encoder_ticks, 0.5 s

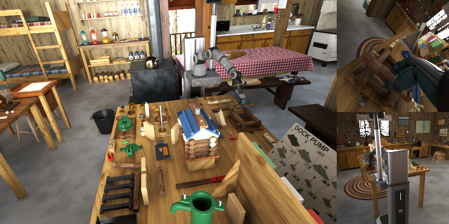R joints -9 61 8 55 -27 30 29, 692 129 905, 0 0 -100, 100 0 0, 22, tips 12 22 105, 18 56 105, 4 57 105. Torso joints 578. Base. Camera 1791 -485 1545, -87 8 -49, 12 99 -6
1950,2741,2136,2676,1745,2385,2381,22,12,22,105,18,56,105,4,57,105,578,0,0,2048

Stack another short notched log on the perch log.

1944,2767,2123,2675,1740,2365,2391,7,13,36,101,17,48,102,4,50,103,578,0,0,2048
